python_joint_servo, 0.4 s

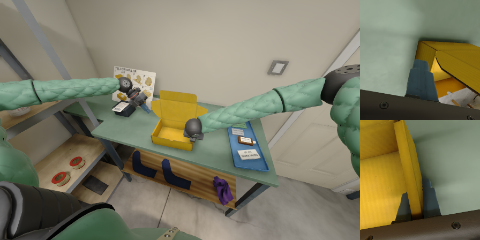R joints 98 15 -121 118 -126 69 -68, 639 93 859, 46 3 -89, 6 -100 0, 9. L joints 100 77 -111 110 116 -59 26, 680 417 967, 7 -53 -84, 4 -84 54, 0. Torso joints 685. Base. Head 17 41. Camera 139 33 1452, 71 22 -67, 29 -96 0
right.servo_j([1.714, 0.261, -2.105, 2.062, -2.199, 1.196, -1.190])
right.gripper.move(0.009)
left.servo_j([1.750, 1.335, -1.944, 1.925, 2.026, -1.024, 0.457])
left.gripper.move(0.000)
torso.move(0.685)
base.move(0.000, 0.000, 0.000)
head.move(0.299, 0.721)

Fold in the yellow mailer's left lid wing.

right.servo_j([1.712, 0.253, -2.115, 2.075, -2.257, 1.223, -1.145])
right.gripper.move(0.007)
left.servo_j([1.766, 1.250, -1.983, 1.889, 2.102, -0.991, 0.464])
torso.move(0.678)
base.move(0.000, 0.000, 0.004)
